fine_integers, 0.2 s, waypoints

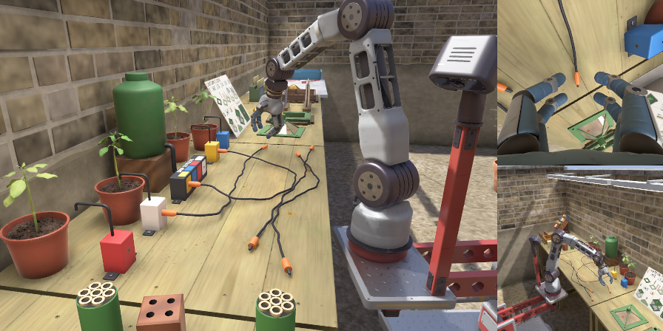R 617 -469 85, 18 -30 -94, 80 -52 32, 42, tips 18 -29 146, 18 30 146, -18 30 146, -18 -30 146. Base. Camera 686 881 409, 0 -95 -33, -100 1 -1
61737,-46878,8516,24626,12997,353,4249,1840,-2895,14625,1842,2953,14621,-1842,2966,14630,-1842,-2966,14622,0,0,0

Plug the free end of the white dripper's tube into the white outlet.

62017,-47237,7600,24918,13279,394,3670,1840,-2495,14625,1842,2453,14621,-1842,2466,14630,-1842,-2466,14622,-1,-11,0
